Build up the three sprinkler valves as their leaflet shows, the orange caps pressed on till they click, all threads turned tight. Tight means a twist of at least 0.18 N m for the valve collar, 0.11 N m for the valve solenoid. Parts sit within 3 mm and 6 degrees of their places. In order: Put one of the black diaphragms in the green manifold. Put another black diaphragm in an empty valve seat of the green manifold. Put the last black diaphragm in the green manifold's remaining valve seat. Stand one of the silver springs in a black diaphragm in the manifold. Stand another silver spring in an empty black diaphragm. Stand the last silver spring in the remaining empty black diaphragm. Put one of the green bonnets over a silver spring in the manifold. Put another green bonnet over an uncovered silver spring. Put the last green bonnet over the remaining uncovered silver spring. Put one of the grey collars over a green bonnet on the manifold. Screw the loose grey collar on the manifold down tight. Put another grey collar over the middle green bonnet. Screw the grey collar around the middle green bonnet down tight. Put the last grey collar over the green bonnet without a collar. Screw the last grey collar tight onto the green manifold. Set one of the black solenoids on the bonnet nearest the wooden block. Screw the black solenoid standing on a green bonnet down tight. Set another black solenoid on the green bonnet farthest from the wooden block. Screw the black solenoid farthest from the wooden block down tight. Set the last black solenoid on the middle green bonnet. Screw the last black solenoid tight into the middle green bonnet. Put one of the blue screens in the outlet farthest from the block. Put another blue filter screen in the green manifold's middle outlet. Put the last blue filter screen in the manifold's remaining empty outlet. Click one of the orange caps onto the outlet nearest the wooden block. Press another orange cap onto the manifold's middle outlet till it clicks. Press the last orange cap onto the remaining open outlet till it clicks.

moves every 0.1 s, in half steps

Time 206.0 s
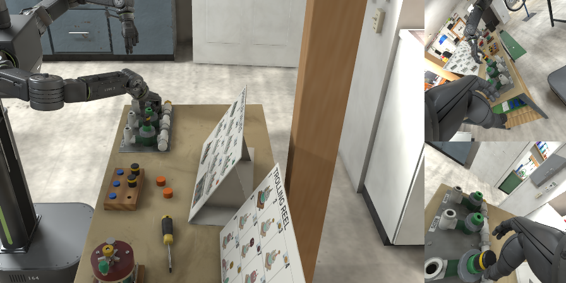C535 R440719612500600500555500584061t505499603i520572606m506572605r492534555l482533550e378659540 L408700712501600500472500596032t513483605i520439605m506439605r491466555l482468550e336659767

R515500541t514504501
R530500527t508507500
R537500507t501508500
R532500486t499508501
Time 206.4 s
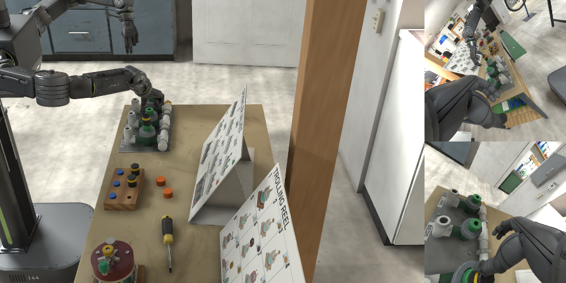C535 R443719617500600500555501584057t523502604i520572606m506572605r492534555l482533550e381659545 L408700713500600500472500596032t513483605i520439605m506439605r491466555l482468550e337658767

R522500469t494506501
R507502460t492503501
R491502458t489498500
R475504467t488492500
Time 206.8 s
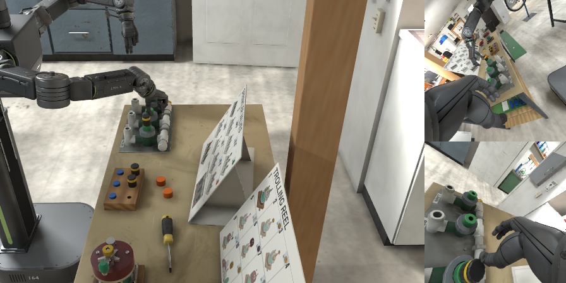C535 R446719614500600500555500583040t520519604i520572606m506572605r492534555l482533550e380660544 L408700714500600500472500596032t513483605i520439605m506439605r491466555l482468550e336658767

R462504477t489485500
R458504494t494480500e486492482
R460504510t501476501e493492492
R470502528t506478500e506488509
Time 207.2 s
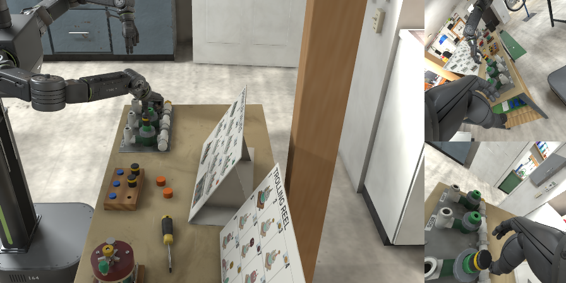C535 R442719611500600500555500584052t500507603i520572606m506572605r492534555l482533550e378659540 L409700713500600500472500596032t513483605i520439605m506439605r491466555l482468550e336658767

R486500537t511487500
R507500538t514497501
R525500531t513503502
R534500515t508509502
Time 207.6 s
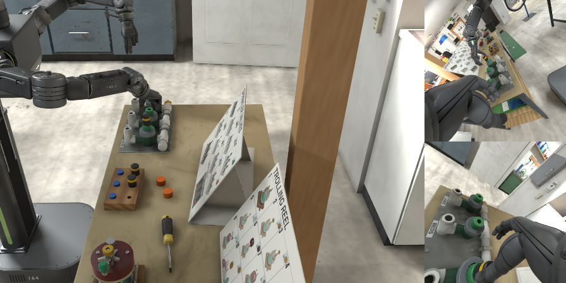C535 R441720616500600500555500584069t517491603i520572606m506572605r492534555l482533550e380659543 L408700713501600500472500596032t513483605i520439605m506439605r491466555l482468550e337658767

R535500496t501512501
R529502477t497513501
R520502460t492512501
R503502452t489508501
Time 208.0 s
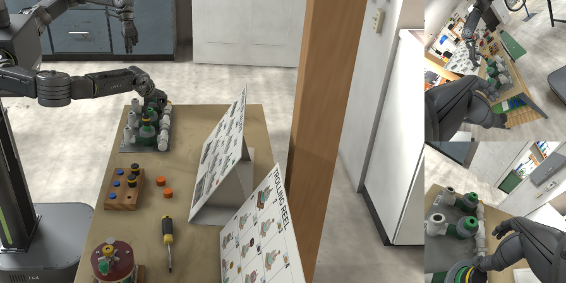C535 R445719616500600500555500583051t530509603i520572606m506572605r492534555l482533550e381660545 L408700714501600500472500596032t513483605i520439605m506439605r491466555l482468550e337658767

R483504453t486501501
R465504467t486492501
R453506486t486484501
R452506507t488476501e489492487
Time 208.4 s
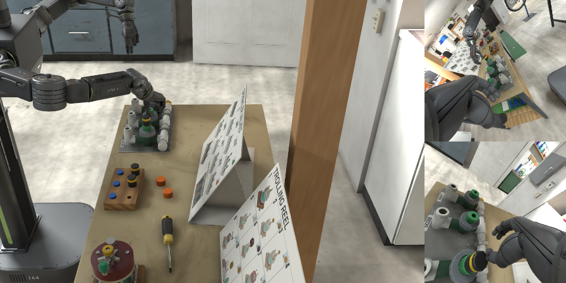C535 R443719611500600500555500583030t513529601i520572606m506572605r492534555l482533550e378660540 L409700713500600500472500596032t513483605i520439605m506439605r491466555l482468550e336658767

R458506524t492469502e502488504
R474504533t497463502
R493506537t501461500
R513506529t509461499
